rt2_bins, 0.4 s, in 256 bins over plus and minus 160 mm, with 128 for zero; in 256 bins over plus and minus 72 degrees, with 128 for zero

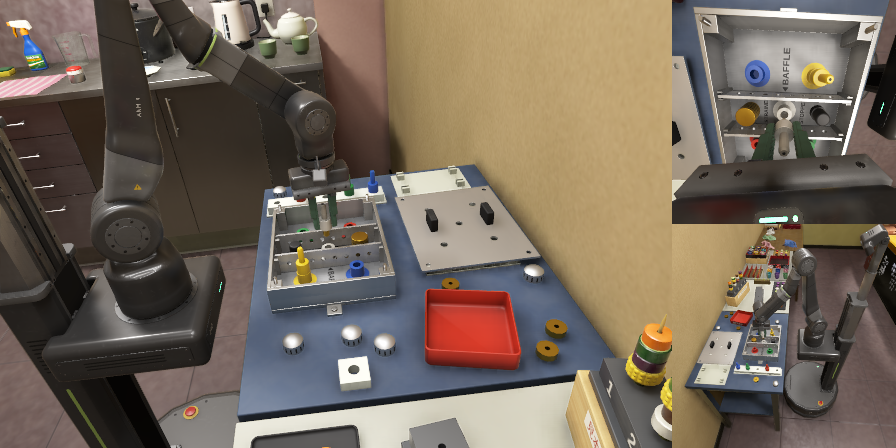R 419 58 94, 0 0 -100, -99 -13 0, 24. Base. Camera 438 -750 608, 0 84 -54, 99 -7 -10

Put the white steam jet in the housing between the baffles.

0 127 128 119 128 128 128 255 128 128 128
